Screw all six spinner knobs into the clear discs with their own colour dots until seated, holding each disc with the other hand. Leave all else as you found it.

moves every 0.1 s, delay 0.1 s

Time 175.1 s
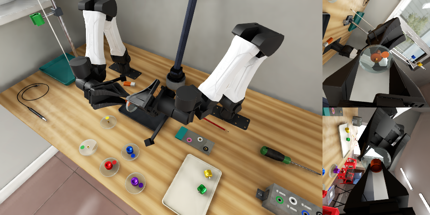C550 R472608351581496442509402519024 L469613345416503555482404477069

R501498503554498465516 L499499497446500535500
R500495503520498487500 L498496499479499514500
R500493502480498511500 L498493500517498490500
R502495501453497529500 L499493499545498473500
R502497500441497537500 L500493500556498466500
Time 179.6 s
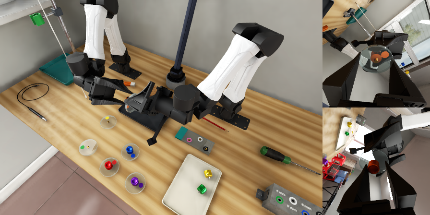C550 R473608352585497447542444571040 L469613345416502554454446430069

R500500498438502539500 L500495500561498463500
R499499498437502539500 L500495500561498462500
R499498498437502539500 L500495500561499462500
R499497499437502539500 L500494500561499463500
R499496499437502539500 L499495499561498463500
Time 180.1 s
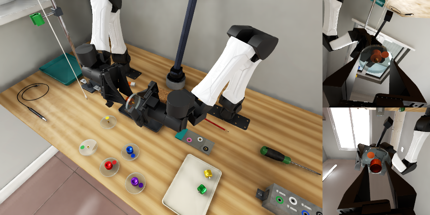C550 R472608351585497447550539578040 L469612345415501553452541422069

R499497499438502539500 L499495499561498462500
R500498500438503539500 L499496500561499462500
R501497502438502539500 L500497501561499462500
R501498503438502539500 L499498500561498462500
R500499503442502537500 L499498500558498464500
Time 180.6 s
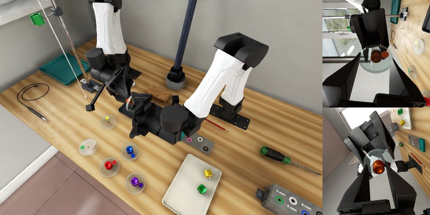C550 R472607350585497447500600494040 L469612346415502552505600505069

R501500503459501526500 L500499498541498475500
L500500498521499487500
L500499500
hold
R500502500503500498480 L499499501497500502500
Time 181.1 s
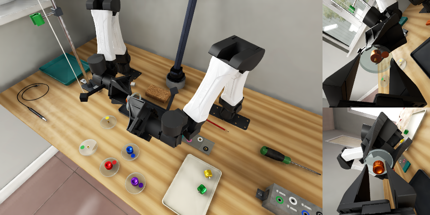C550 R472606351585497447478589460040 L469611346414503552526588539069

R500501498519499487500 L500496500480501513500
R499500496538499475500 L500493498459501526500
R499496497551498466500 L499493499445502536500
R499497499558497462500 L499494500438502540500
R500499500560497461495 L500499500437502540500
